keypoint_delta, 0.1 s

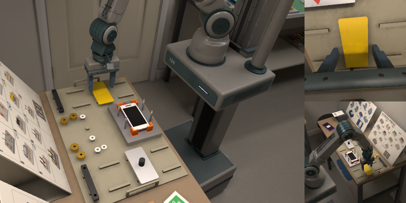R -90 701 847, -1 100 -1, -89 -1 -46, 68. Base. Camera 746, 9 66 75, 99 -14 0

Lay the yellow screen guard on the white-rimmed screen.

R500515498501500501501502501 B500500500
